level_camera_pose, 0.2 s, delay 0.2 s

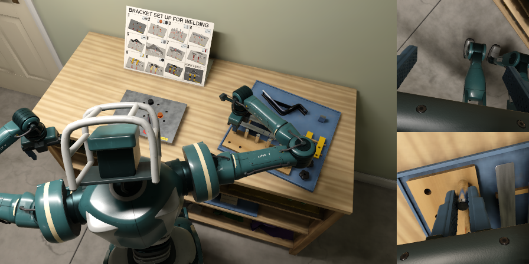R 172 1132 758, -1 100 0, 47 0 88, 15. L -532 1044 581, 0 100 0, 96 0 29, 110. Base. Camera 1200, 1 84 54, 100 -1 0
R543783440499600500547500588015 L367761395500600500596500529110 B500500500

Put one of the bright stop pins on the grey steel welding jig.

R542771440499600500547500588000
